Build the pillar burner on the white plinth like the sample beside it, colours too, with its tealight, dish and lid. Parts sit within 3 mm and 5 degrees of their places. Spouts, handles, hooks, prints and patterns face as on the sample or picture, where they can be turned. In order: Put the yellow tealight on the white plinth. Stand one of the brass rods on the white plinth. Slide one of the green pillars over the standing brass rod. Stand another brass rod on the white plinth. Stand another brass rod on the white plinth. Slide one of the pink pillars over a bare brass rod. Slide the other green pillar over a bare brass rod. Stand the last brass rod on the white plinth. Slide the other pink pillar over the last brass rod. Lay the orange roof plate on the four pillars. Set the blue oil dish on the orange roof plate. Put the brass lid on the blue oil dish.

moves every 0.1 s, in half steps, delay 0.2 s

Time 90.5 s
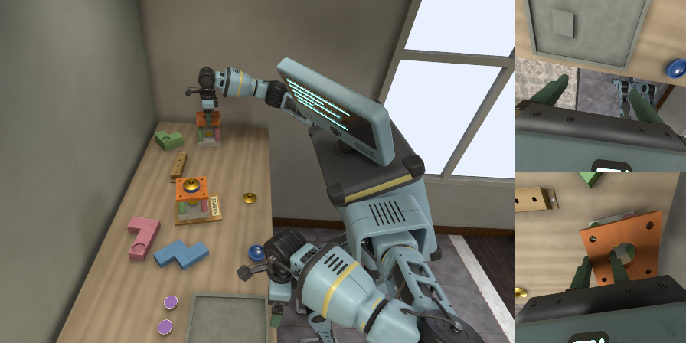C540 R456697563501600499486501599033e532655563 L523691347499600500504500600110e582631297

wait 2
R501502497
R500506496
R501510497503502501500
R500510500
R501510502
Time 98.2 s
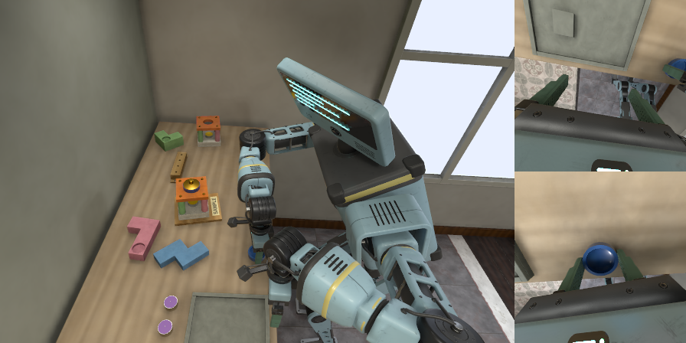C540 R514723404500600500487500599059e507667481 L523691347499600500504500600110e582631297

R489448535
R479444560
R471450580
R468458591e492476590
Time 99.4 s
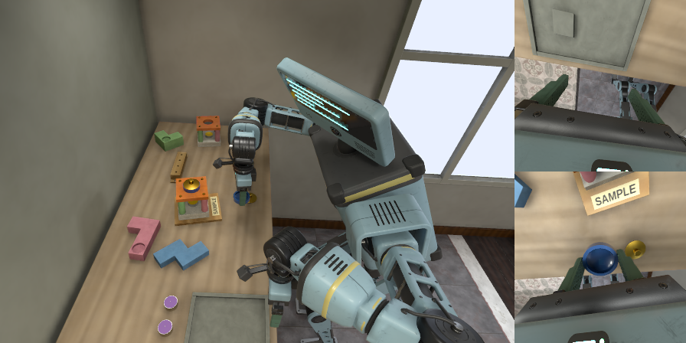C540 R498701450500600499487501599059e508656524 L523691347499600500504500600110e582631297

R465482599
R465486599
R464486597
R465486599
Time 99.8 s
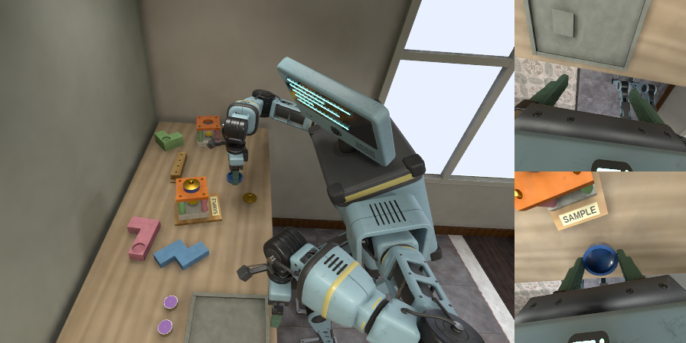C540 R490697472500600499487501599059e515655542 L523691347499600500504500600110e582631297

R465486599
R465486599e539492545
R465488599e535492538
R463488600e532494533
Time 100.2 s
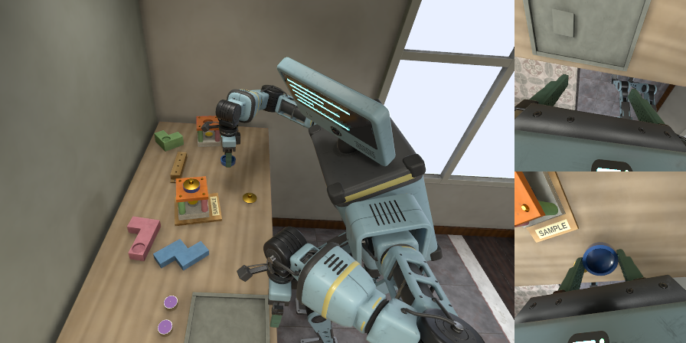C540 R482694493501600499487501599059e524656554 L523691347499600500504500600110e582631297

R465488599e531498529
R463488600e529498526
R465490599e523496519
R465490599
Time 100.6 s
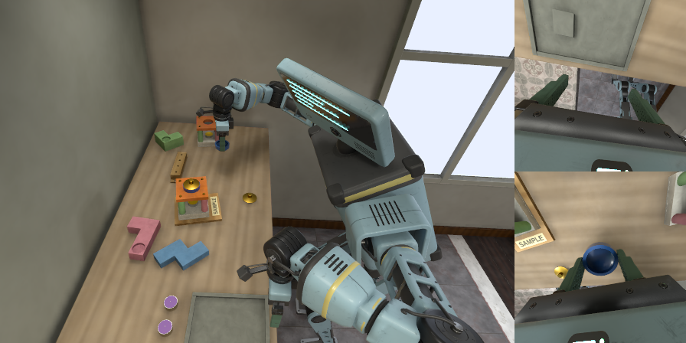C540 R475692515501600499487501599059e532655562 L523691347499600500504500600110e582631297

R465492599502500499500
R463494600
R462494598
R463496600
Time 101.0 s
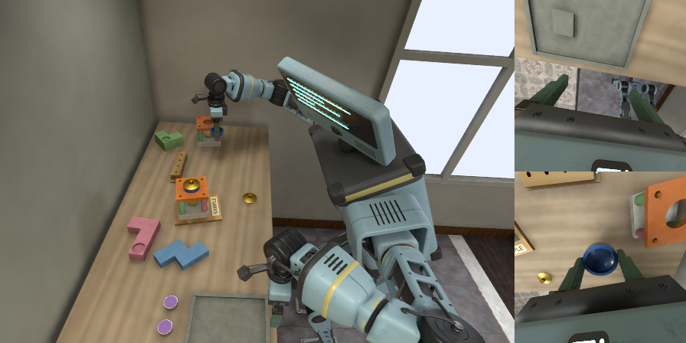C540 R467690537501600499486501599059e536654566 L523691347500600500504500600110e582630297

R463498600
R463504595e483490484
R467510584e478490480
R474516567e478494480
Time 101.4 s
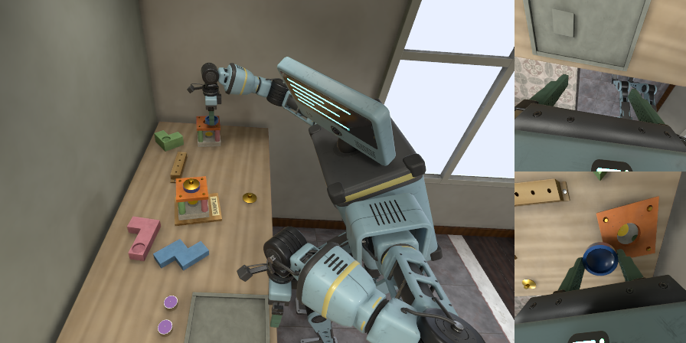C540 R460689559501600499487501599059e534654564 L523691347499600500504500600110e582630297

R482522540
R489526519
R495518507
hold
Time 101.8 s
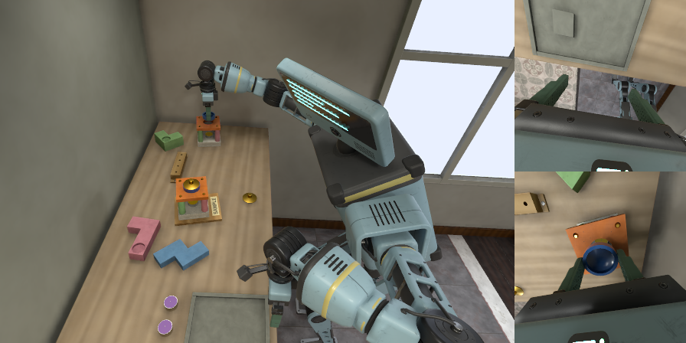C540 R455693571501600500487500599059e530652561 L523691347499600500504500600110e582631297

hold
hold
R498504496
R497510495
R498512496
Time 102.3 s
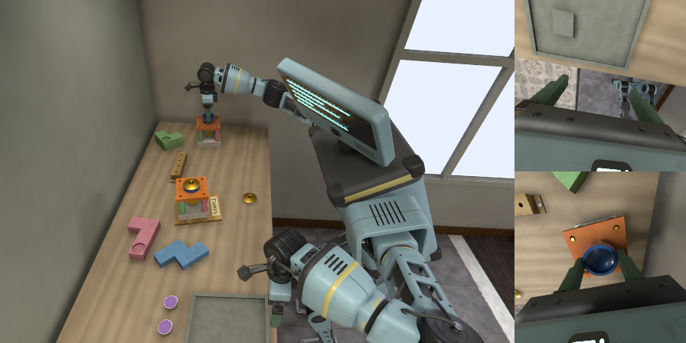C540 R455695572501600500487500599059e530653560 L523691347499600500504500600110e582631297

R499514498
R500514500498500501500
R500512500
R500508500
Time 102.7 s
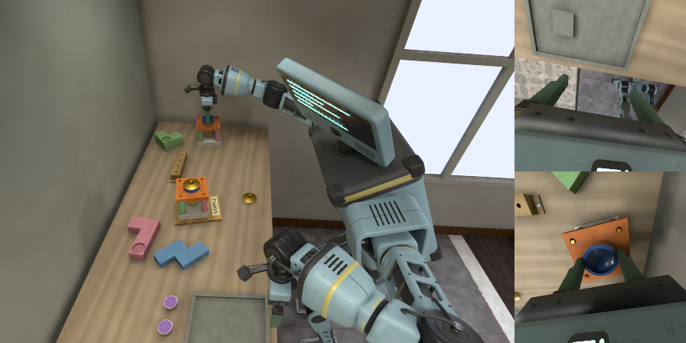C540 R455698571501600500487500599059e530654560 L523691347499600500504500600110e582631297

R500506500500500500514
hold
hold
hold
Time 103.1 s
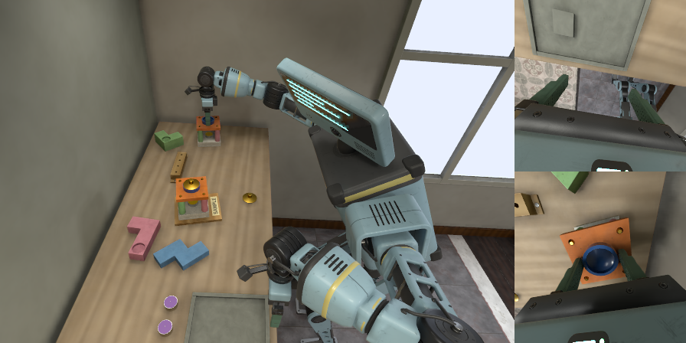C540 R455700571501600499487501599071e530655561 L523691347499600500504500600110e582631297

R500496500
R501476497
R504456491
R518454469
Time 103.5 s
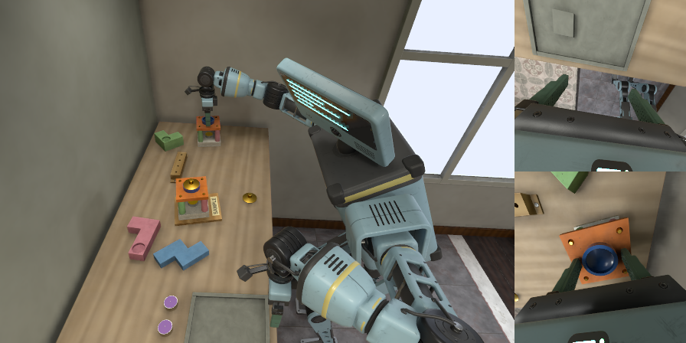C540 R455699571501600499487501599073e530655561 L523691347499600500504500600110e582631297

R532466443
R543480422
R550490409500500500480e535502529
R552500404e527500522
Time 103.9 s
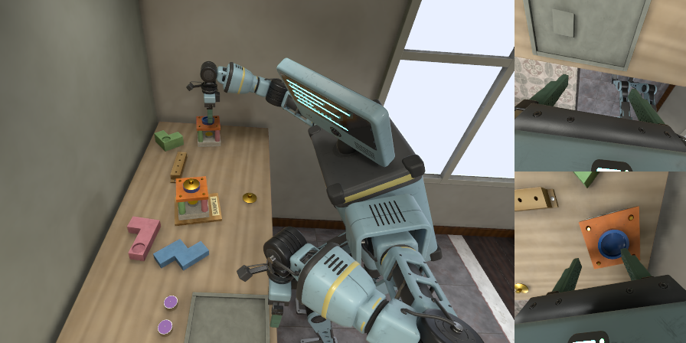C540 R459690563500600500486500599073e533653563 L523691347499600500504500600110e582631297

R552506404500500500468
R554510403
R552510404
R551512402
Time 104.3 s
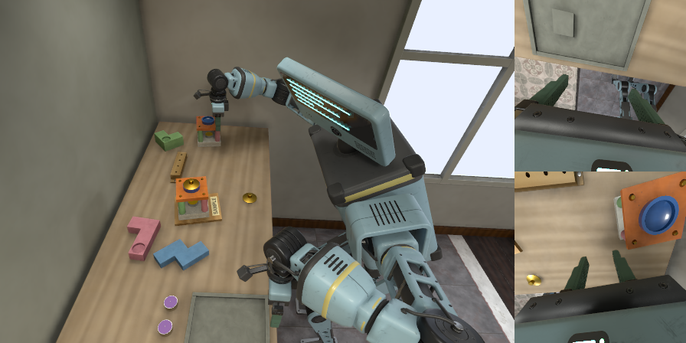C540 R470690542499600501486499599041e540654569 L523691347500600500504500600110e582631297

R551514402e494502496
R552516404e486500489
R552516404e482500487
R549518403
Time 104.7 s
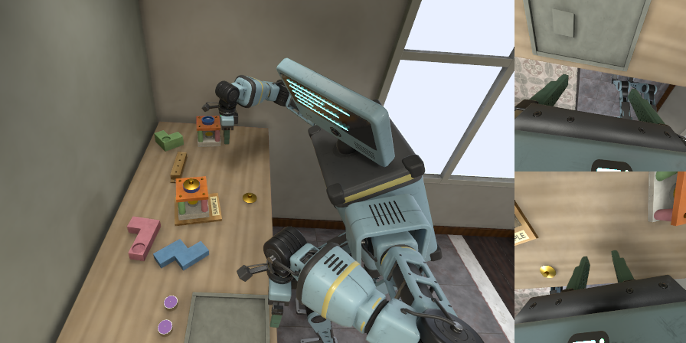C540 R481693521499600501487499599041e540655569 L523691347500600500504500600110e582631297

R550522405
R551524407
R549524407
R549530407e457506459
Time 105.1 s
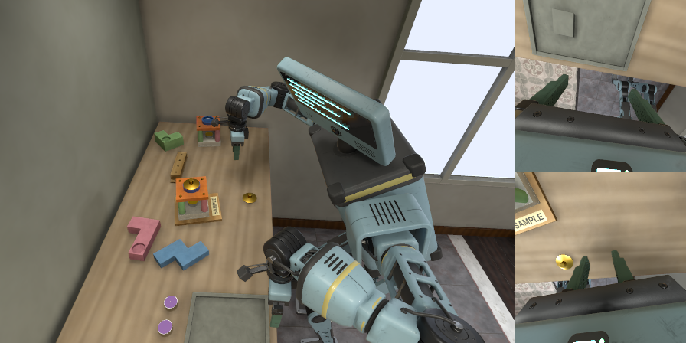C540 R492697501500600501487499599041e534656565 L523691347500600500504500600110e582630297

R547536411
R543546417
R538554429
R525554452
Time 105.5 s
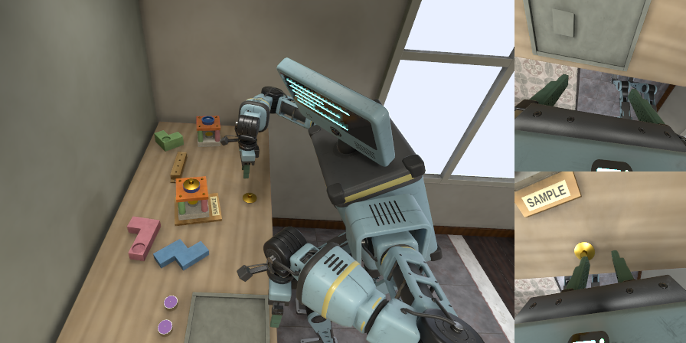C540 R502704481500600501487499599041e525658556 L523691347499600500504500600110e582631297

R514546475
R506528490
hold
hold
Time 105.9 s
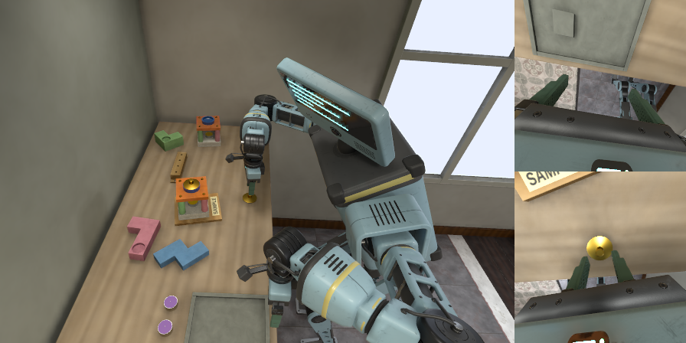C540 R507715472500600501486499599041e519664548 L523691347499600500504500600110e582631297

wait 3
R498500501
hold
R498500501
hold
hold
R500518500
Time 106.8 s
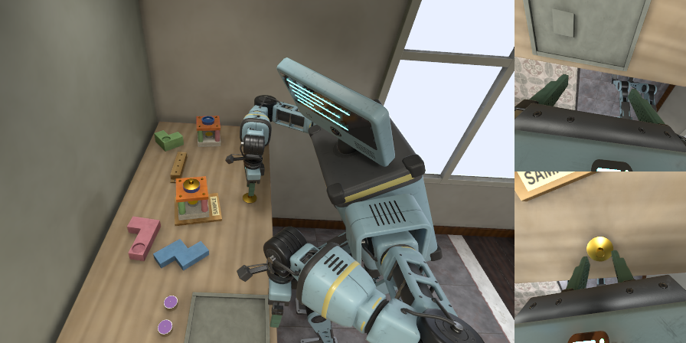C540 R507715472500600500486500599041e519665548 L523691347499600500504500600110e582631297

R499534498
R499534498
R500526500e501506502
R500514500
hold
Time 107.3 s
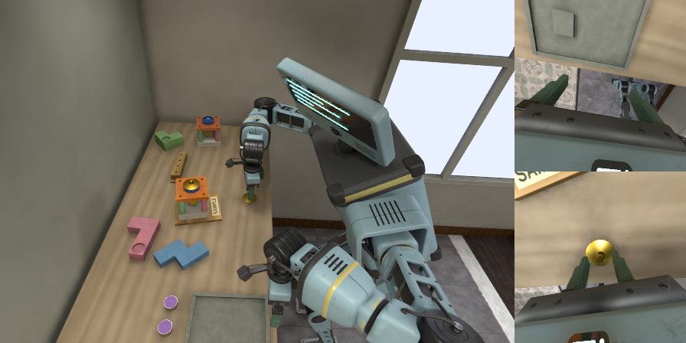C540 R507720472500600500486500599041e519668548 L523691347499600500504500600110e582631297

hold
R500500500500500500470
hold
hold
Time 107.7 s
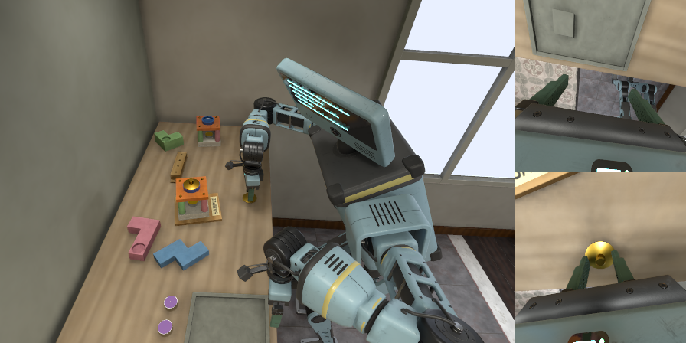C540 R507722472500600500486500599040e519668548 L523691347499600500504500600110e582631297

hold
R500496500
R498478505
R493458513
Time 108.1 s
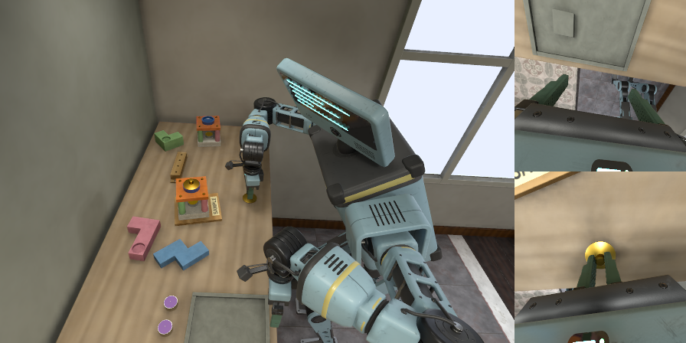C540 R507722472500600500486500599017e519668548 L523691347499600500504500600110e582631297

R482448536500500500490
R468444561
R459448579
R454452586
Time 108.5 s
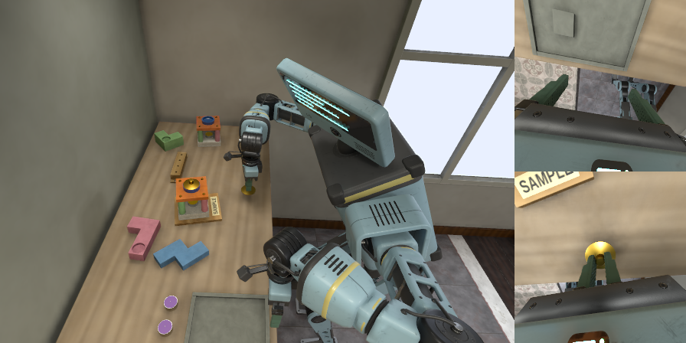C540 R504713477500600500486500599016e521664551 L523691347499600500504500600110e582631297

R452458590e547476548
R452462592
R451464593
R451468593
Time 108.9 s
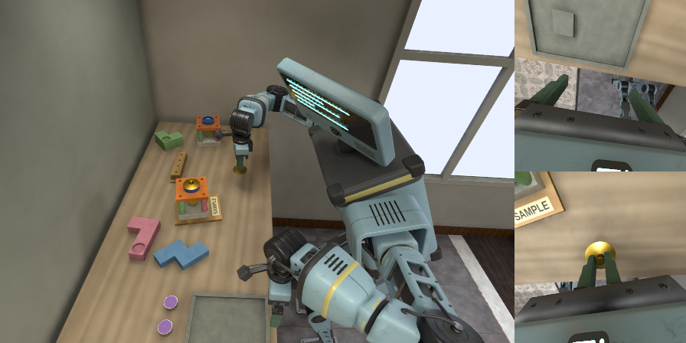C540 R494703496500600500486500599016e531659562 L523691347499600500504500600110e582631297

R451468593
R451468593
R452470594
R450472595
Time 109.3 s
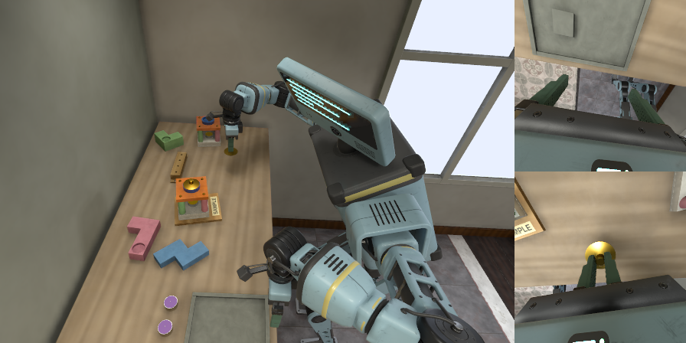C540 R483696516500600500486500599016e538657568 L523691347499600500504500600110e582631297

R450472595e504482503
R449474593
R447476594
R447478594
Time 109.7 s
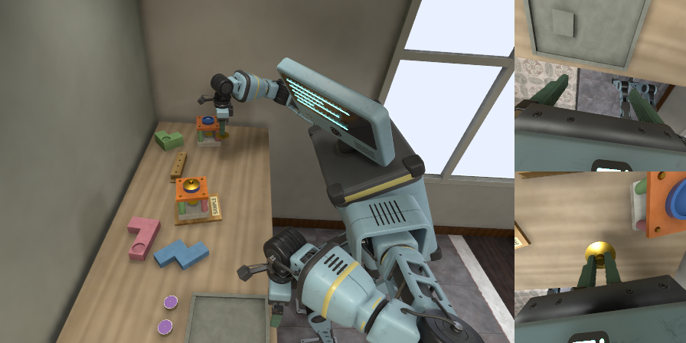C540 R473690537500600499486501599016e540654569 L523691347499600500504500600110e582631297

R448482596
R449488593
R451500585
R458510571
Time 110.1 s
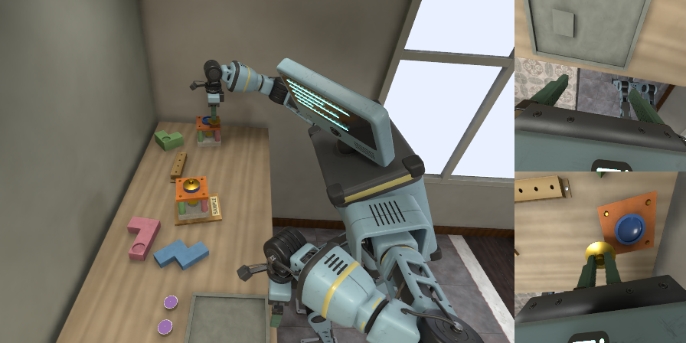C540 R462686558501600499487501599016e537652566 L523691347499600500504500600110e582631297

R474522545
R486528521
R494520505500500500500
hold
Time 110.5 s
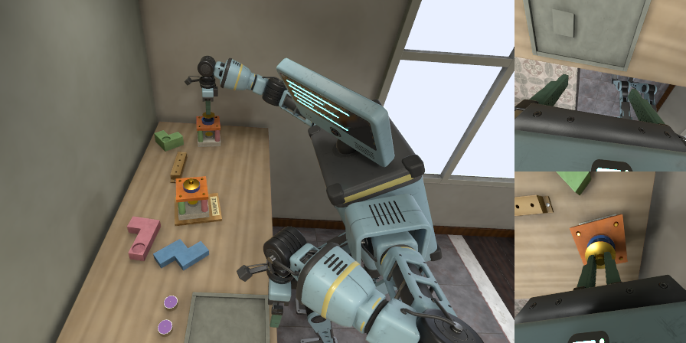C540 R455689571500600500487500599016e530651560 L523691347499600500504500600110e582631297

R499500498
hold
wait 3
R501500497
hold
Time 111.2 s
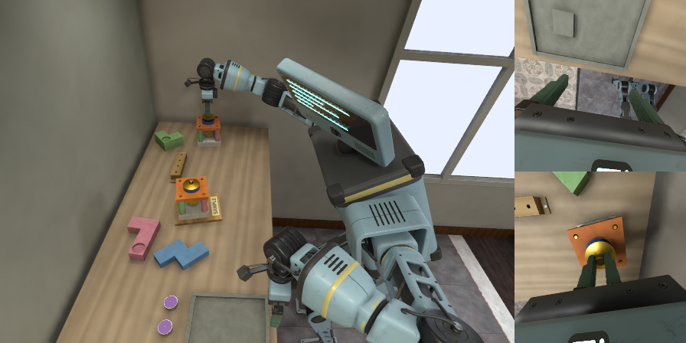C540 R455690572500600499487501599016e529652559 L523691347499600500504500600110e582631297

hold
hold
R500506500
R499512498501500502500
R499516498
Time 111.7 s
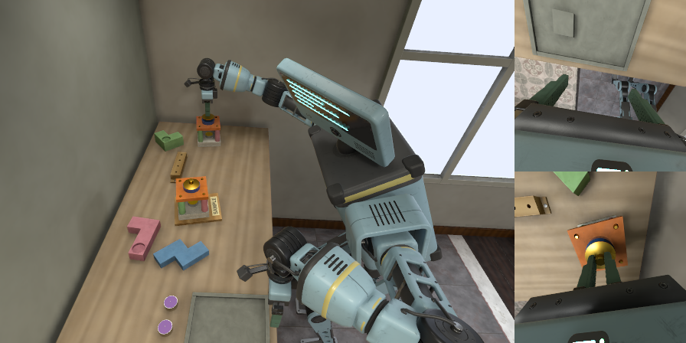C540 R455690571500600499487501599016e529652559 L523691347499600500504500600110e582631297

R500514500
R500510500e499496503
R500506500500500500514
hold
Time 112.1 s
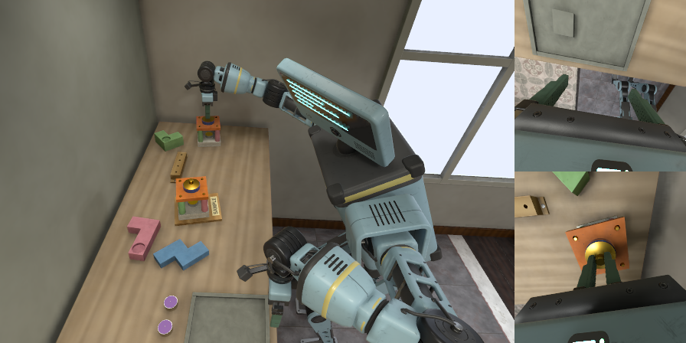C540 R455694571500600500486500599016e530653560 L523691347499600500504500600110e582631297

hold
hold
R500496500
R500474500
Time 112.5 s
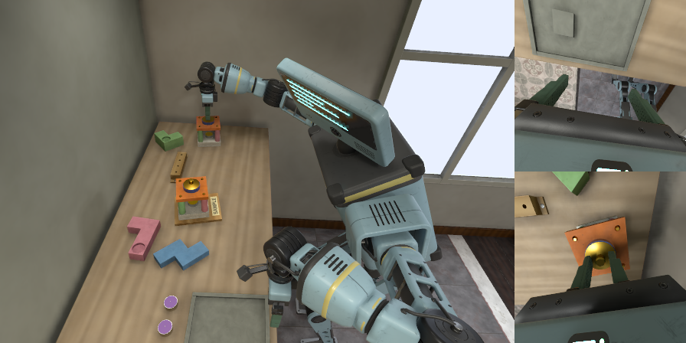C540 R455694571499600500487500599030e530653561 L523691347499600500504500600110e582631297

R500448500
R504422500
R516408501
R538410501
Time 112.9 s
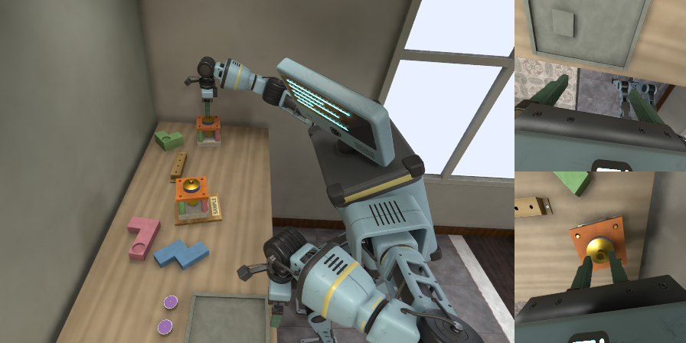C540 R455687571499600500487500599030e529650560 L523691347499600500504500600110e582631297

R560426503502500499540
R565450505502500499540
R555472503500500500540e546496537
R531490500499500498540e531498520
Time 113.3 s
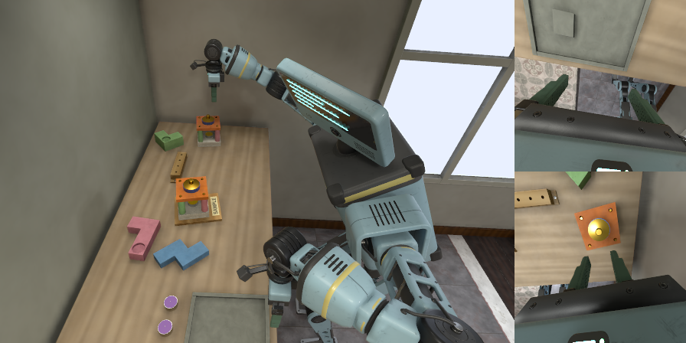C540 R464669571499600500486499599044e533644562 L523691347499600500504500600110e582631297

R511498499499500498540e510496506
R499502498499500498530
hold
R500500500
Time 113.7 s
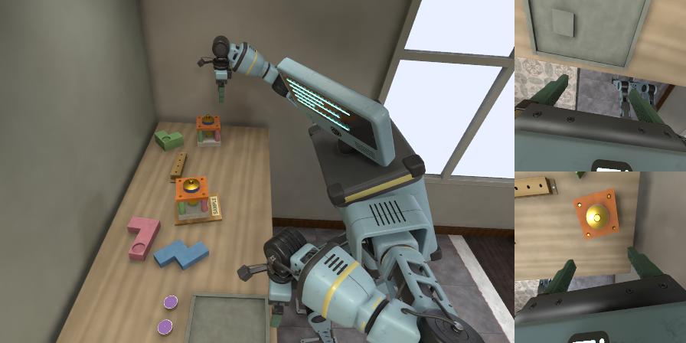C540 R470666572500600500486500599102e540644567 L523691347499600500504500600110e582631297

hold
hold
hold
hold
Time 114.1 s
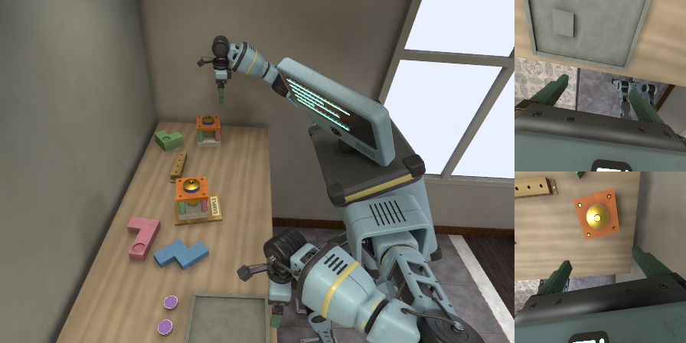C540 R470666572500600500487500599110e540643567 L523691347499600500504500600110e582631297

hold
hold
hold
hold
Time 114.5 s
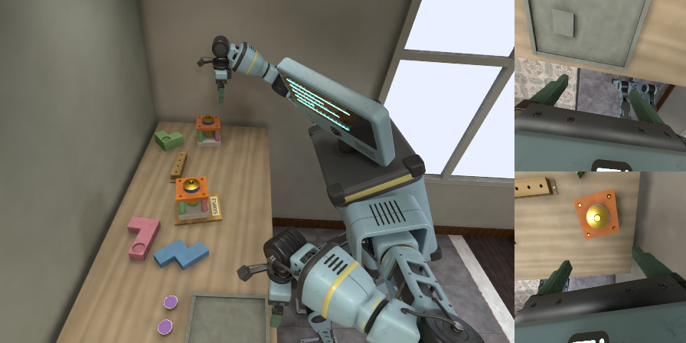C540 R470666572500600500487500599110e540643567 L523691347499600500504500600110e582631297

done
